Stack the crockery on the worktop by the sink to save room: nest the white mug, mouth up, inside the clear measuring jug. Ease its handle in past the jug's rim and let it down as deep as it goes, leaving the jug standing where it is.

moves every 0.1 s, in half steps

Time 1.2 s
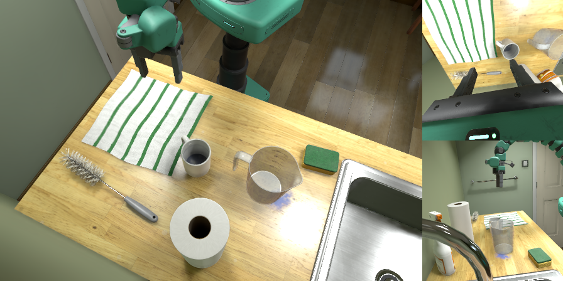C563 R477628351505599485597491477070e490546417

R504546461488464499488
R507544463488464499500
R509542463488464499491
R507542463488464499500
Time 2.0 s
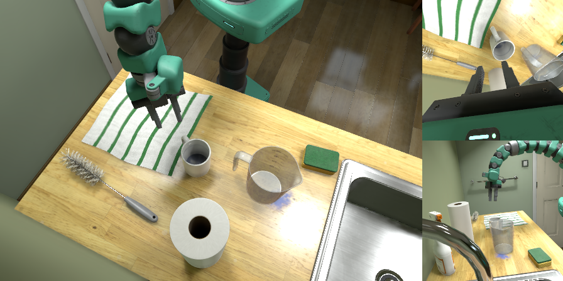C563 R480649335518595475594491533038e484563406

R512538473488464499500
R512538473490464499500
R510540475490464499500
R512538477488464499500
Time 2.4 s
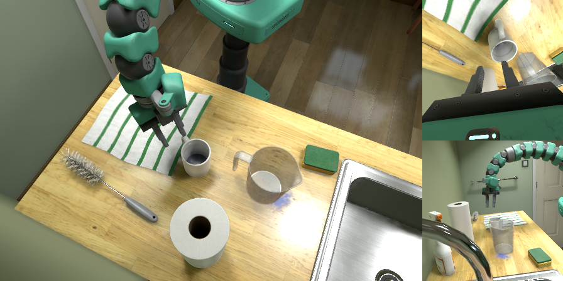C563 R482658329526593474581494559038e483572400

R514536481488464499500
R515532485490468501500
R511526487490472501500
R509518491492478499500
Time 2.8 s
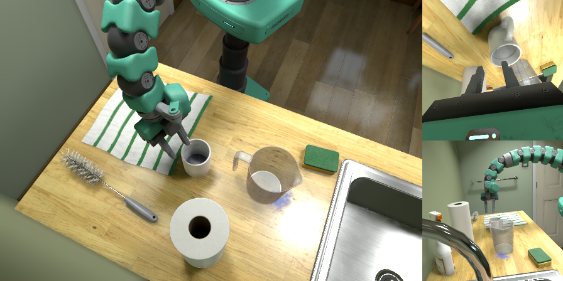C563 R485665325532591474565499576038e483580395

R506512495496486498500
R504506502498492500500
hold
hold
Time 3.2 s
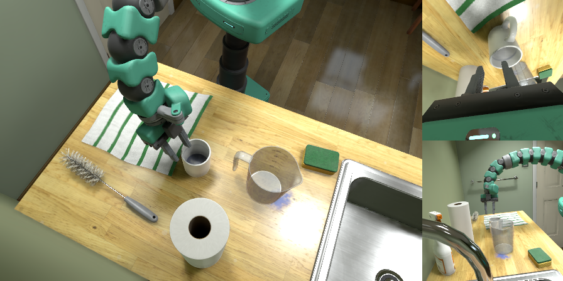C563 R485667325534591474560500580038e483583394

hold
R500498500
hold
hold
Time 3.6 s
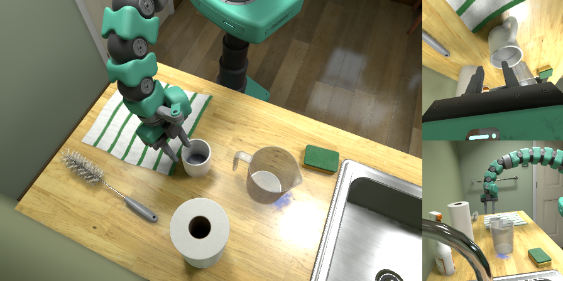C563 R485667325534591475561500580038e483583394

R502496502
hold
hold
hold
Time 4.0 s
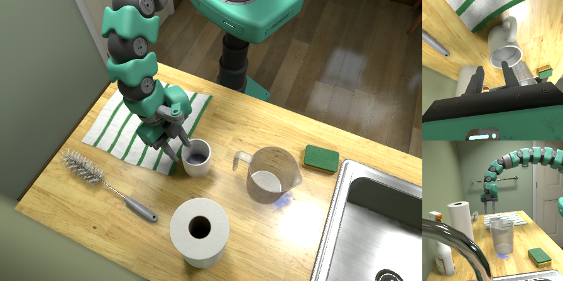C563 R485667325534591475561500580038e483582394

R506510497
R509524493
R515546487
R520558482
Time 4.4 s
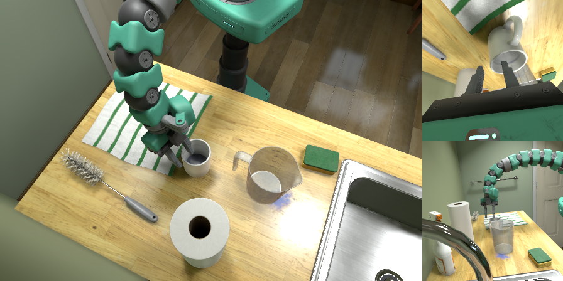C563 R488675323534591475561500580038e484587391

R521550484
R513532493
R508514497
R504502500498500498500
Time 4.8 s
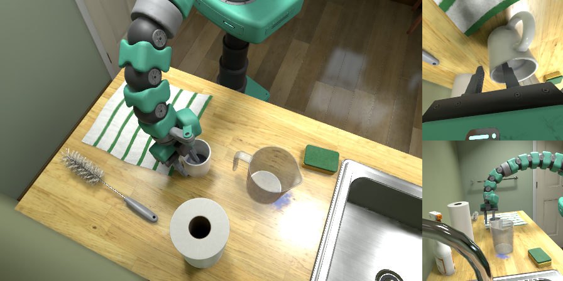C563 R490681321534591475560500580038e486592388

hold
R500496500500500500462
Re508506499
hold
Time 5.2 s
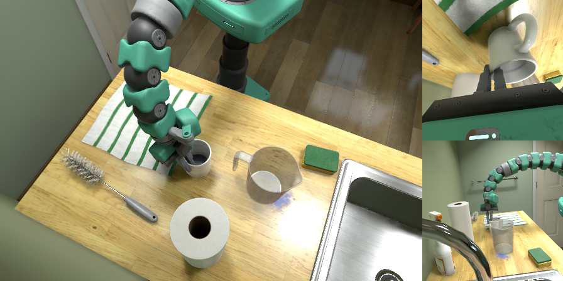C563 R490681321534590474560500580007e486593388

hold
hold
hold
R498486502
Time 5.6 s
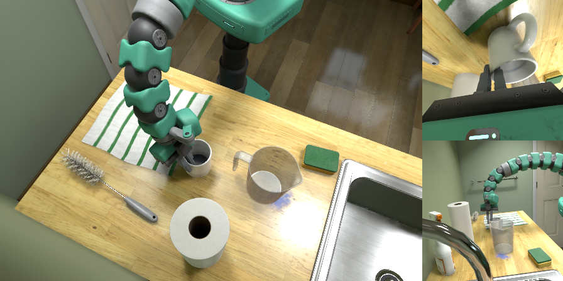C563 R490681321534590474560500580007e487593388

R498472502
R498458502500508500500
R498452504500516500500
R495460507500526500500
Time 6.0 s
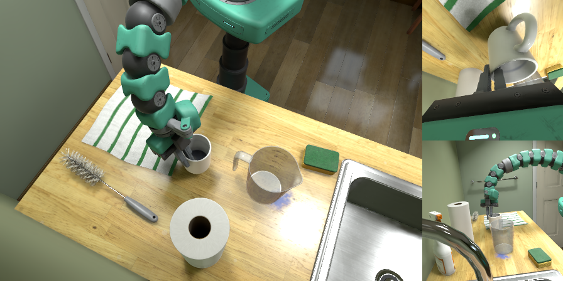C563 R490673321531590471567500574007e486587391

R493472507500534500500
R491482509502536498500
R493488511502536498500
R493490509500536500500
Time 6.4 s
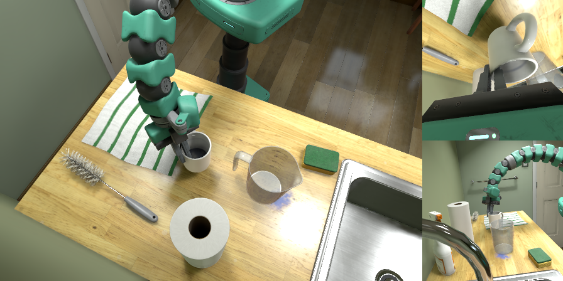C563 R488670323523590464585500553007e484581397

R493494511500536500500
R491494511500536500500
R495494512502536500500
R495492512502536498500
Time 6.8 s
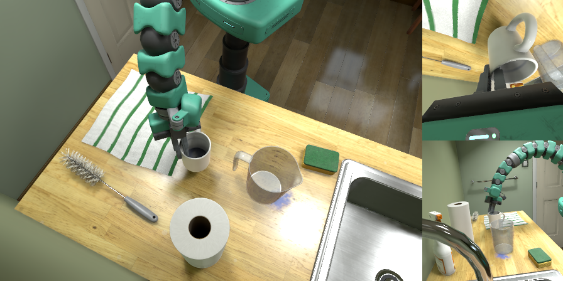C563 R486670325511591459596500527007e486576400

R497496512500538498500
R495496512500538500500
R499496514502536500500
R499496514502536500500
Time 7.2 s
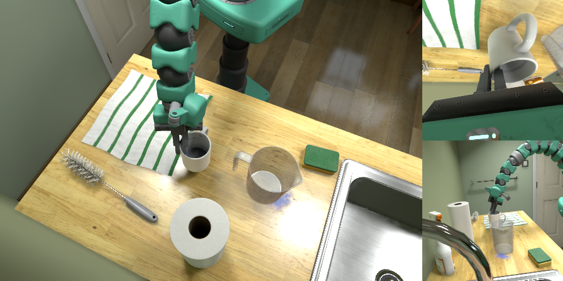C563 R485670327499591458600500498007e492571400

R499496514500536500500
R501498514500536500500
R499498514500536498500
R501498510500536498500
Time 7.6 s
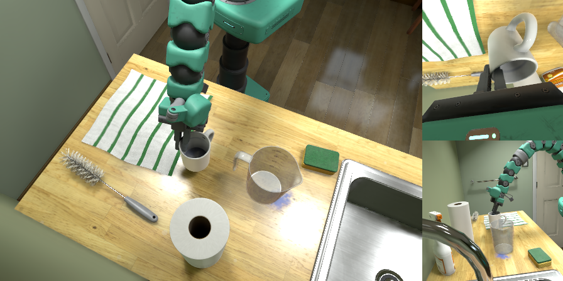C563 R485671330488591459596499471007e502569399

R503498510500536500500
R505498512500536500500
R505500514500538500500
R505500512500538500500
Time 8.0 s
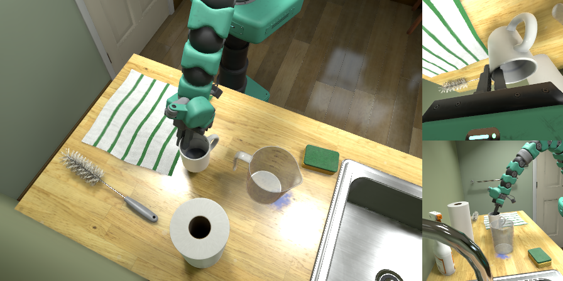C563 R486672332477591464583499445007e515570397

R505502512502536500500
R505502512500536500500
R507502509498536500500
R507502509500532500500
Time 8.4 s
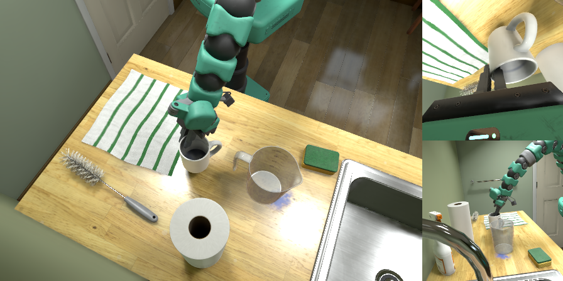C563 R487673334468591472565500424007e525574395

R507504507500528500500
R505502506500520500500
R504498504500510500500
R502496502498504498500
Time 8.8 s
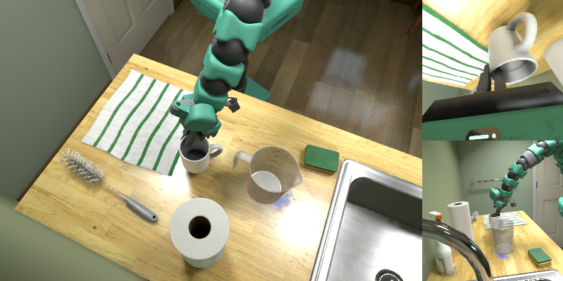C563 R488674335465591477555500416007e529577394

hold
hold
hold
R502508500500500502500
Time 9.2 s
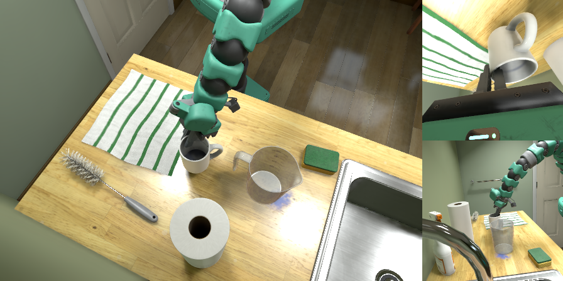C563 R488674335465591477555499416007e529577394

R502522498
R502528498
R500526502
R502516502
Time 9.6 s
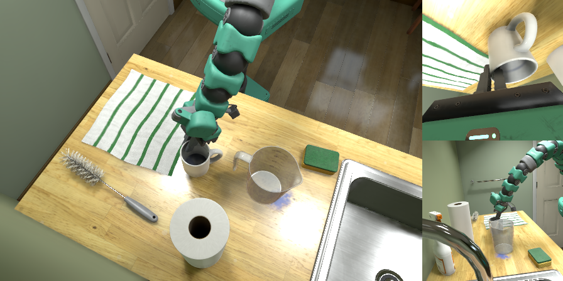C563 R488681335465591477555500416007e529581392

hold
hold
hold
R500500502502500502530
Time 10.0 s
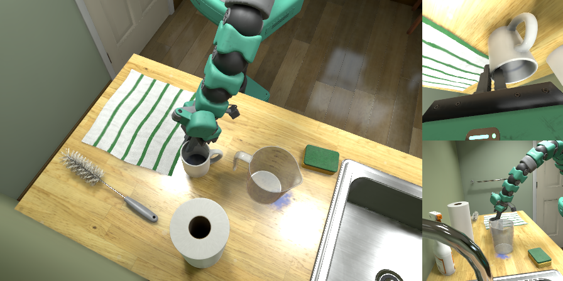C563 R488681335465590476554499416007e529582392

hold
hold
hold
hold
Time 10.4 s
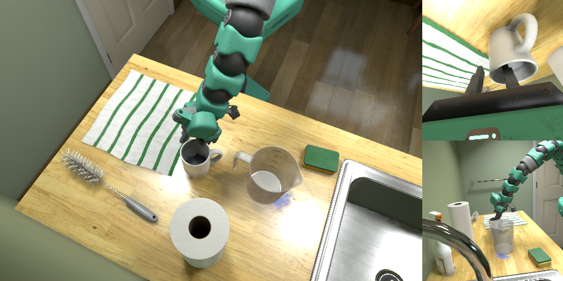C563 R488681335464590477554500416037e530582392

R504486504
R511474505
R519454510
R523440514500498500500
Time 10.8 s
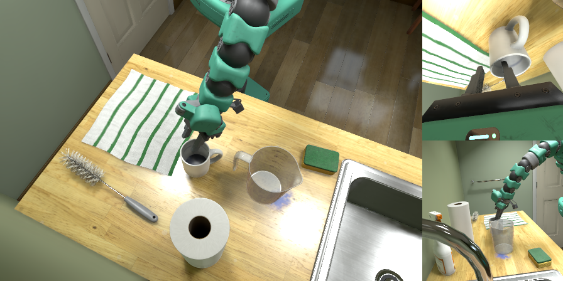C563 R491674337464590477555500416037e532578395

R521442514500488500500
R519454508500478498500
R512472505502476498500
R508482503502478500500
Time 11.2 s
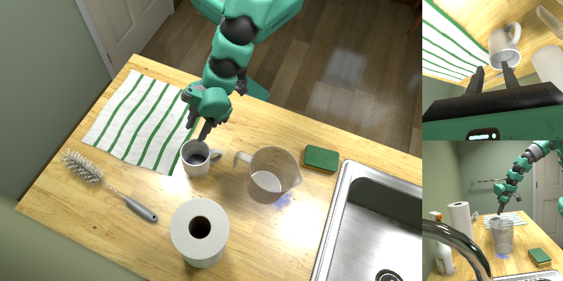C563 R494666338469591472567500426037e533569400

R506486501500480500500
R504488500500480500500
R504490500500482500500
R502492502502484500500
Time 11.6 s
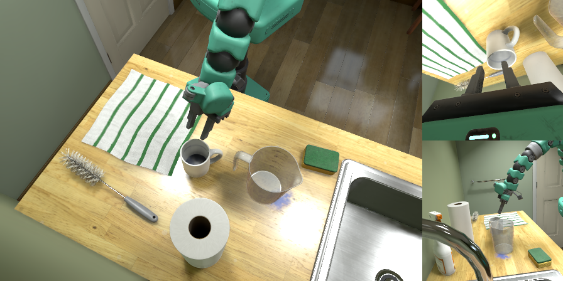C563 R495664338473591468577500436037e530565402

R502490504502484500500
R504492502500482500500
R504494502500482500500
R502494500500482500500
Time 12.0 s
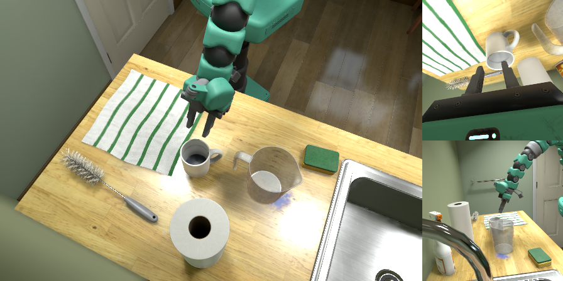C563 R495663339477591465585501447037e525563404

R502492498500482500500
R504492500500482498500
R504494500500482498500
R502496500500482500500
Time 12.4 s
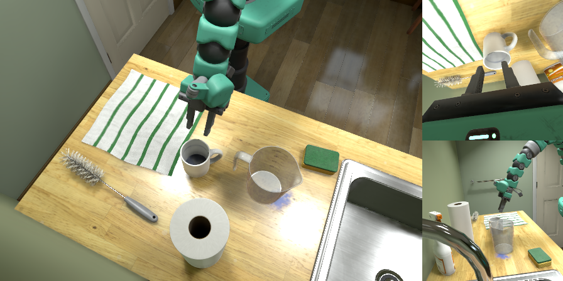C563 R496662338483591462592500460037e520561405

R502496500500482500500
R502496502502482500500
R502496502502480500500
R502496502500480500500
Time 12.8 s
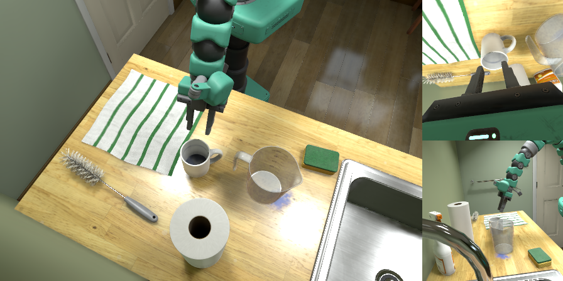C563 R496662338489591460597501474037e514560406

R502496502500480500500
R502496500500480498500
R502496500500478498500
R502496502502478500500
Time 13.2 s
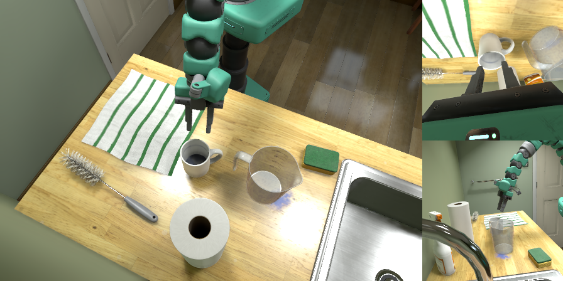C563 R496661338496591459600500490037e507559408

R502496502502476500500
R502496500500474500500
R500496500500474500500
R502496500500472500500
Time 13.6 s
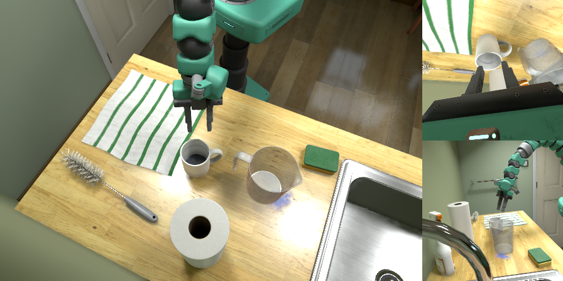C563 R497661338503592460599501510037e499560410

R500496500500470500500
R502498500500470500500
R502500502502468498500
R500500502502466498500
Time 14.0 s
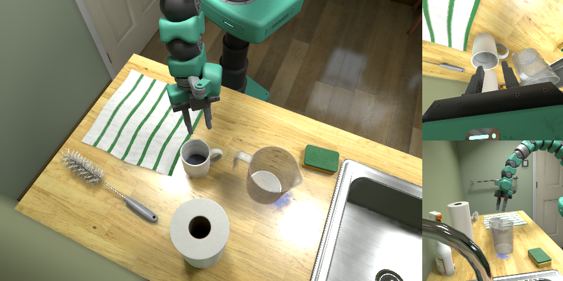C563 R497661338513592462594500534037e490563411

R498500500500464500500
R500500500500464502500
R500504500500464500500
R500504500502464500500
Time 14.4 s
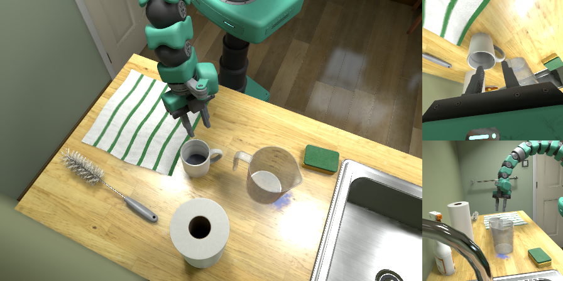C563 R496662338523592467581500559037e484568411

R498504500500464500500
R500510502500464500500
R498514500502468502500
R500518498502474502500
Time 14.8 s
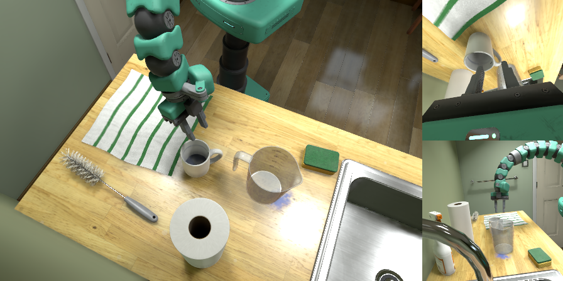C563 R496665338530592475563500577037e482574408

R502516498500482500500
R502514500500490500500
R504508500
hold
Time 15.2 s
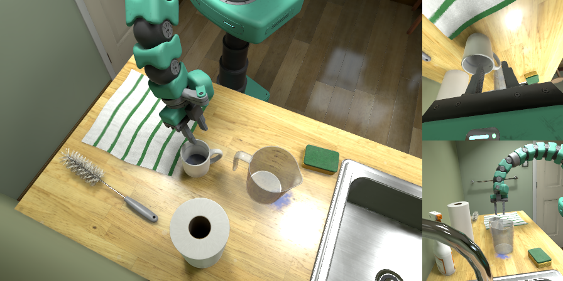C563 R496668338532592478558500582037e483577405

hold
R500498500
R500500500
R504508498
R510522495
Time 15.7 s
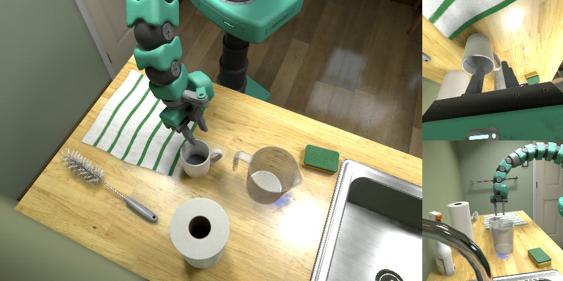C563 R496670337532592478558500581037e483578404

R515540489498498500500
R517552486
R515546491
R511528493e511528493
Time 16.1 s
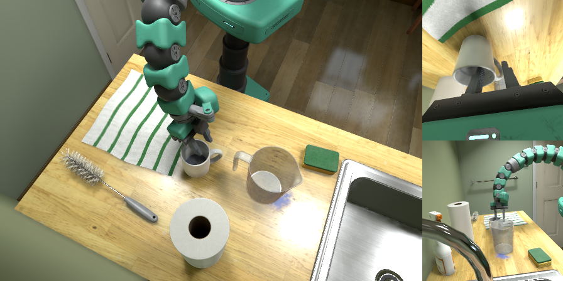C563 R500680335532592477557500582037e485585400

R506510497
hold
hold
R500496500500500500462
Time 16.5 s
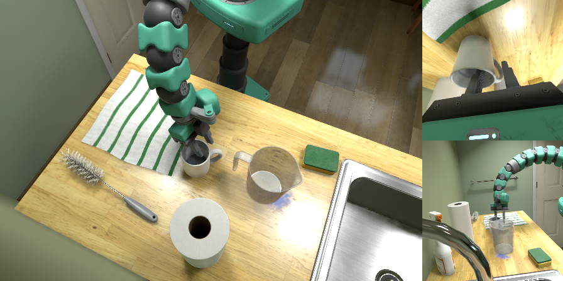C563 R500681335532592477557501582037e486587400

hold
hold
hold
hold
hold
